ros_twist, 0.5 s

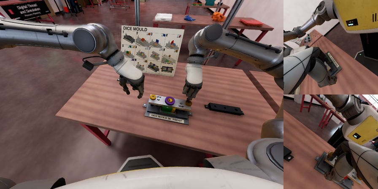R 418 -277 104, 0 0 -100, -95 30 0, 25, tips 14 21 134, 17 78 135, 7 47 80, -11 44 71. L 405 0 152, 0 0 -100, 47 88 0, 23, tips 14 -24 134, 16 -78 136, 7 -47 80, -11 -44 71. Base. Camera 132 -9 472, 64 -7 -77, -10 -99 0

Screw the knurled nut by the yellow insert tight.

right_twist: {linear: {x: -0.016, y: -0.017, z: -0.001}, angular: {x: 0.00, y: 0.00, z: 0.00}}
right_gripper: {position: 0.029}
right_thumb: {thumb_x: 0.000, thumb_y: 0.000, thumb_z: 0.000}
right_index: {index_x: -0.001, index_y: 0.009, index_z: 0.001}
right_middle: {middle_x: 0.000, middle_y: 0.000, middle_z: 0.000}
right_ring: {ring_x: 0.000, ring_y: 0.000, ring_z: 0.000}
left_twist: {linear: {x: 0.000, y: -0.001, z: 0.000}, angular: {x: 0.00, y: 0.00, z: 0.00}}
left_gripper: {position: 0.022}
left_thumb: {thumb_x: 0.000, thumb_y: 0.000, thumb_z: 0.000}
left_index: {index_x: 0.000, index_y: 0.000, index_z: 0.000}
left_middle: {middle_x: 0.000, middle_y: 0.000, middle_z: 0.000}
left_ring: {ring_x: 0.000, ring_y: 0.000, ring_z: 0.000}
cmd_vel: {linear: {x: 0.000, y: 0.000}, angular: {z: 0.000}}
